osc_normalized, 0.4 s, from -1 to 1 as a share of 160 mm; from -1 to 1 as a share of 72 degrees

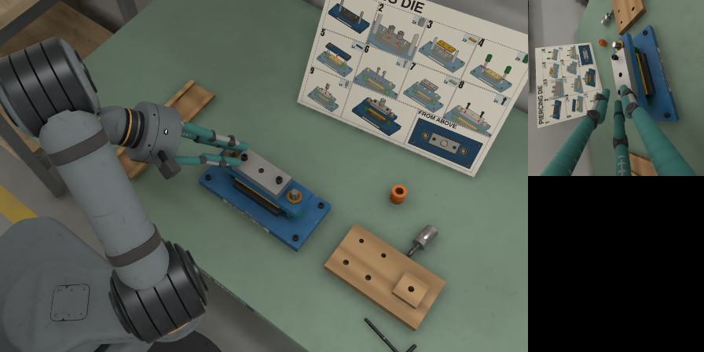R 459 14 146, 59 -52 -62, -81 -43 -41, 25. Camera 111 -365 970, 36 32 -88, 61 -79 -4

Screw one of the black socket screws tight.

[0.031, -0.031, -0.003, 0.228, 0.242, -0.017, 0.61]
